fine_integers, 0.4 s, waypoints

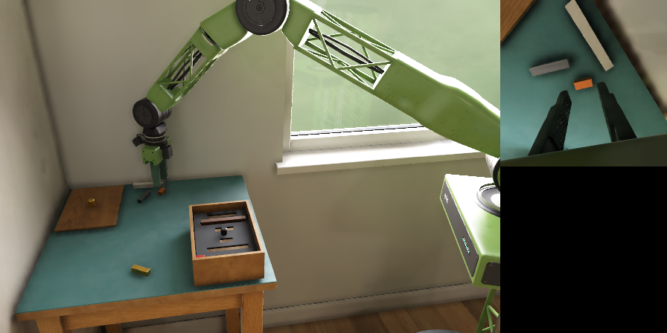R 1017 -130 42, 0 0 -100, -5 -100 0, 40. Base. Camera 494 939 681, 19 -87 -45, -98 -21 0
101675,-12969,4246,-31358,780,34,3973,0,0,0

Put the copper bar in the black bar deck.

101664,-12922,765,-31405,893,28,3973,0,2,0
